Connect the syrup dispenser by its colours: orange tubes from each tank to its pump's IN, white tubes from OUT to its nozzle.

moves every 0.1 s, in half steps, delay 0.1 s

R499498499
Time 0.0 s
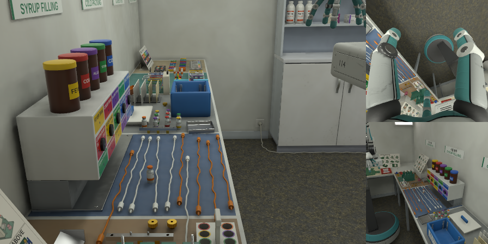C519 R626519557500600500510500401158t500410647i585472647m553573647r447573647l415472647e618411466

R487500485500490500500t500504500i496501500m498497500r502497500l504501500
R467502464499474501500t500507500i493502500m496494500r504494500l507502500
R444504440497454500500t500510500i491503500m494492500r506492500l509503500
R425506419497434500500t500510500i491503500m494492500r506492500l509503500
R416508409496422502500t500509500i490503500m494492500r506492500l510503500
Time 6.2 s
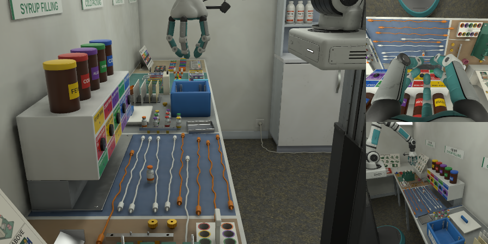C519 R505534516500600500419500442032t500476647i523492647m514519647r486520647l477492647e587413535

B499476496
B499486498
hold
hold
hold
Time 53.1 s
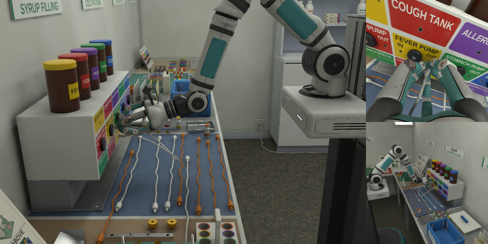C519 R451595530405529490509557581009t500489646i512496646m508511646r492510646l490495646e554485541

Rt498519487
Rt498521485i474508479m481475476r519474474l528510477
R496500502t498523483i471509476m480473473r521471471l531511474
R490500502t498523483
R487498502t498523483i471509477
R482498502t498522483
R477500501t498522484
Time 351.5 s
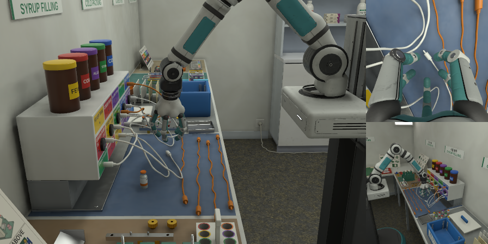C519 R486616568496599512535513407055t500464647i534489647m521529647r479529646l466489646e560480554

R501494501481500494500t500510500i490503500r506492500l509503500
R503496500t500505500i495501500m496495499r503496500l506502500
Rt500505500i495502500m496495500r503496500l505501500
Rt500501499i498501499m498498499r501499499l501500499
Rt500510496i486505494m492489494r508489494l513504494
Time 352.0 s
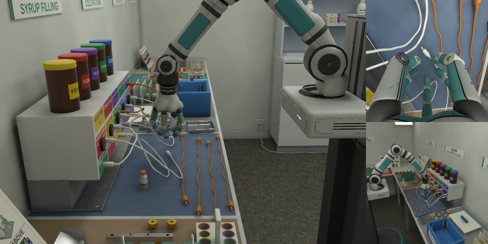C519 R486615568498600504535504407038t500474647i525492647m515521647r484522647l474491646e559480556

Rt500501500i498500500m499499500r501499500l501501500
Rt500502499i496501498m497496498r502497499l504501499
Rt500510495i486504492m491488492r508488493l513504493
Rt500499501i501500501m501501501r499501501l499500501
Rt500504498i494502497m496495497r504495497l506502497
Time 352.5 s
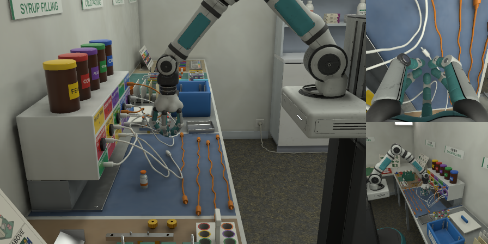C519 R486615568498600504535504407013t500483643i512496641m507510641r491512641l486495641e559480556

Rt500492504i511497506m507509506r494508505l491497505
Rm505507504
Rl493498504
hold
hold
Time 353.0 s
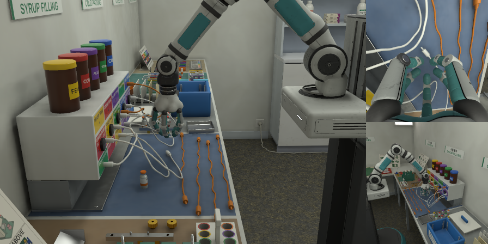C519 R486615568498600504535504407032t500476646i522493647m514519647r486519646l477493646e559480556

R500516503499498499500
R499542507499494499500
R498556509500494500500
R499558510499494501500
R499554507499494501500
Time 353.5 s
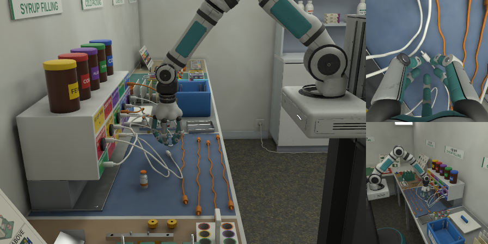C519 R486626570499600503539503408033t500475647i523493647m514519647r486519646l477493647e553486558

R500548506
R501538501
R501526501
R503516500
R501510501i499500500m500499500
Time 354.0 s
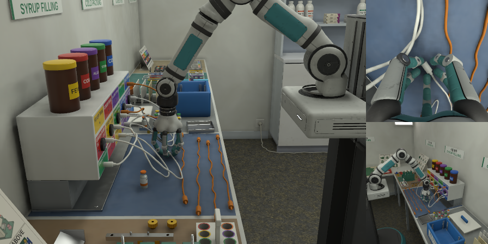C519 R485635570499600503540503409033t500475647i523493647m514519647r486519646l477493647e548492559

Rt500503500i498500500m499498500r502498501l502501500
R503502503t500503499i496501498m497496498r502498499l504501498
R503502503i496501498r502497498
R503502503t500502499i496501498m498497498r502498498l504501498
R504498501509500502500l502501500
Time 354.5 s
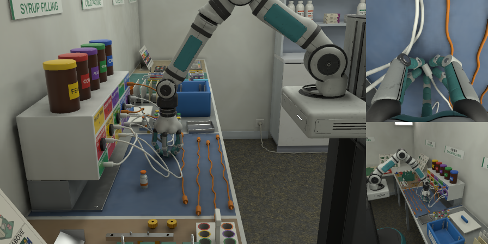C519 R485636571498600503540504409026t500478645i519494645m512516645r487517645l480494645e548492559

R504494498522500509500m499499500
R505492494529500513500
R504488493533500514500
R503488494533500514500
R504490496532500516500
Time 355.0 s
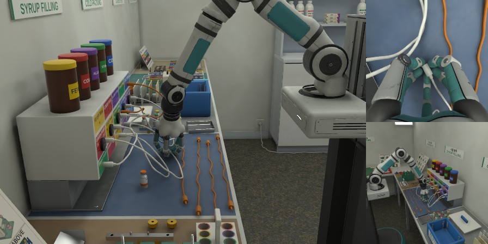C519 R486634570488595528539531413025t500479645i518494645m512516645r488517645l482494645e549489551

R504492496532500516500
R504492496533500514500
R503494497533500514500
R503496497532500516500
R504496496532500516500
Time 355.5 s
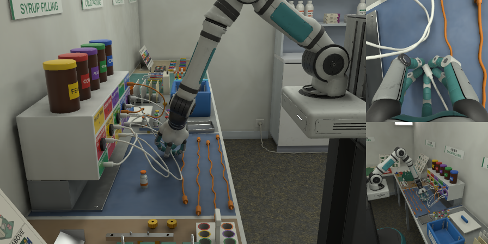C519 R486633570476580555533560427025t500479645i517494645m511515645r488517645l482494645e548492541

R503494494532500516500
R504496496533500514500
R503498497533500514500
R503498497532500516500
R504498498532500516500
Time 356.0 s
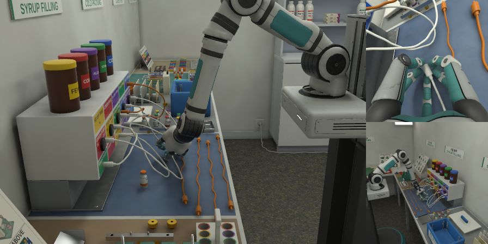C519 R486631569467556576523583449024t500479645i517494645m511515645r488517645l482494645e543501530

R504498498525500512500
Rt500499501i502500502m501501501r499501502l499499501
Rt500502501i499501502m499498501r501499502l502500501
hold
Rt500504500i496501500m498497500r502496500l503501500
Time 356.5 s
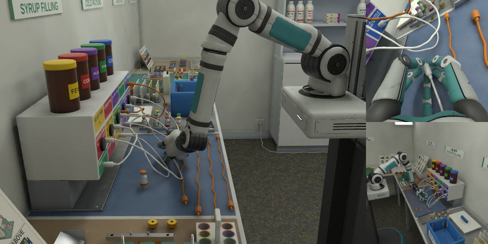C519 R486631568464546581519589458023t500480646i518494647m511515646r488517647l483494646e541506527

R501498501t500504500i495501500m497496500r503495500l504502500
Rt500504500i495501500r503495500l504502500
R501496501t500504500i495502500m497496500r504495499l504501500
Rt500504500i495502500m500501500r501500499l505501500
R501496501t500502499i496502498m497497498r503496498l504501498
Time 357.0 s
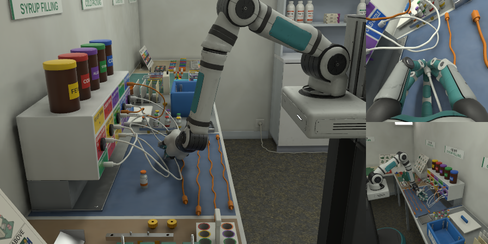C519 R486630568464546581519589458015t500485647i513495647m510512647r490513648l486495647e541506527

R501494501t500508495i485505490m490487491r510487491l514505491
R501492501t500516489i474508480m483477481r517477481l525508481
R503486503t500522484i466511470m478472471r522471472l533511471
R503478503i467511471m479474473r521473473
R501470501
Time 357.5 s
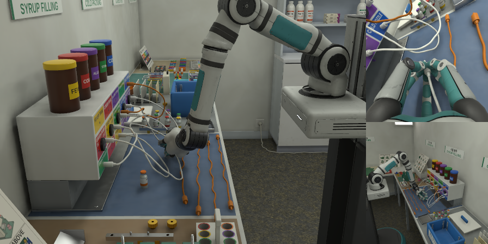C519 R486628568464546581519589458009t500488644i511496646m508509645r492510646l488496646e542503527

R501468501r520474474
R501478501t500520486
hold
hold
R501498501
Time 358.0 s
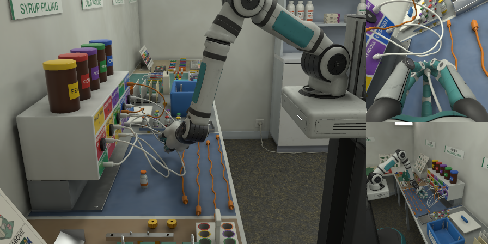C519 R486623568464546581519589458009t500488644i511496646m508509645r492510646l488496646e544500528

hold
hold
hold
hold
R509482484500492500500
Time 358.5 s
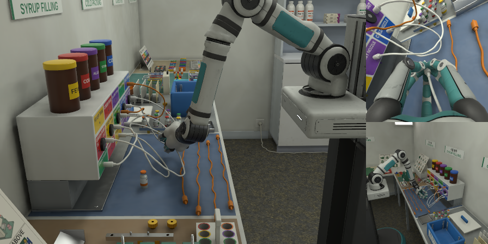C519 R486623568464546581519589458009t500488644i511496646m508509645r492510646l488496646e544500528

R517464464501482499500
R525450441507462493500i467511470m479475474r521475475l532509472
R527446424511440485500
R523452413513428482500
R519462409515426484500
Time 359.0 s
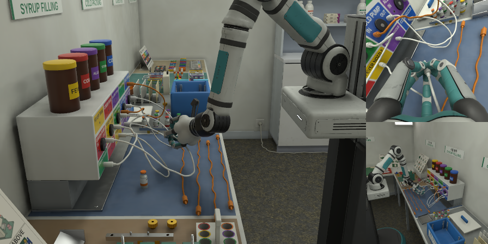C519 R491611550437545563541588478009t500488644i511496646m508509645r492510646l488496646e558486523

R513472403516426485500
R507480401515426487500
R500488400514430488500
R495494400514434491500
R479498405511442497500
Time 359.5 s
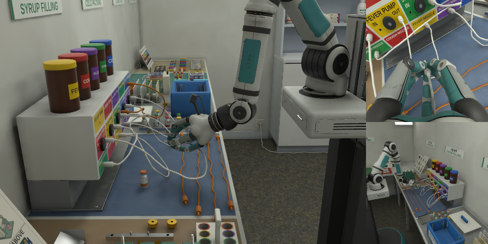C519 R491607522415548520552583523009t500488644i511496646m508509645r492510646l488496646e568479522

R463502417510452501500t500521485i468511472m480474473r520473473l532510473
R453506451506472503500
R454506488
R472504504499500501500
hold
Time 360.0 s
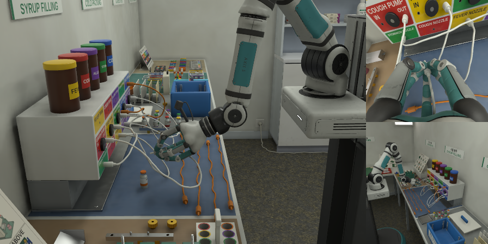C519 R481608510412547503544581538008t500488644i511496646m508509645r492510646l488496646e564481522

R500498503499500501500
hold
hold
hold
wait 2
R492500506499502501500
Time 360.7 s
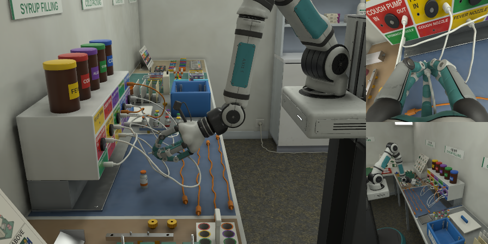C519 R481609510411546502544582537008t500488644i511496646m508509645r492510646l488496646e563482522

R478502512500504503500
R465504517500506503500
R457504520499508504500
R454504523497508506500
R456504524497508506500
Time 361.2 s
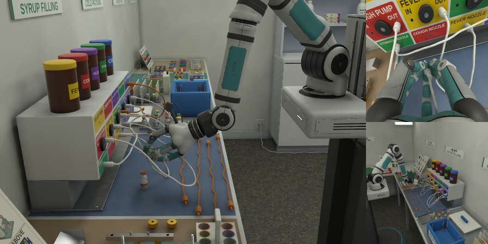C519 R471610514410543507543584534008t500488644i511496646m508509645r492510646l488496646e557486523

R457502526496508504500
R454498526497508506500
R453496522497508506500
R454496517497506506500
R464496510497504506500
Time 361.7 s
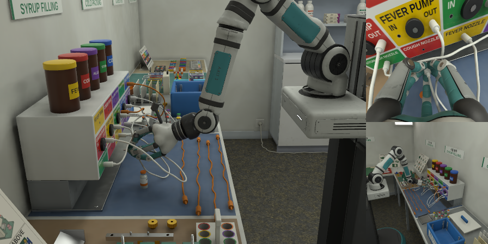C519 R458610520409539512541586529008t500488644i511496646m508509645r492510646l488496646e552491526

R475496507
R487496505500502503500
hold
hold
R502496504
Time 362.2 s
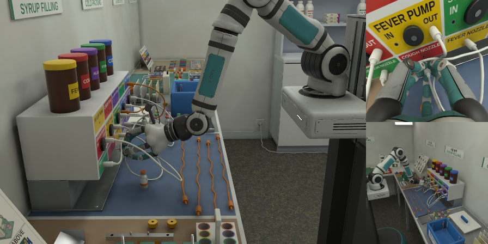C519 R454610520408537514540587528008t500488644i511496646m508509645r492510646l488496646e550493526

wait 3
R499496504
R496496504499498501500
R490496505
R490496505
R489496503
R489496503
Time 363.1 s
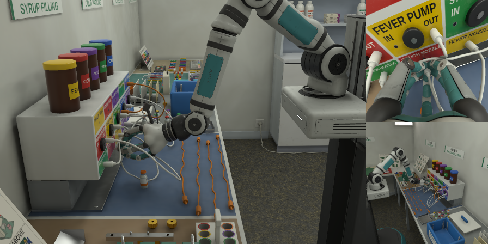C519 R452610521408537513539588528008t500488644i511496646m508509645r492510646l488496646e549494526

R490496505
R492496503
R490498505
R487498505
R501498501
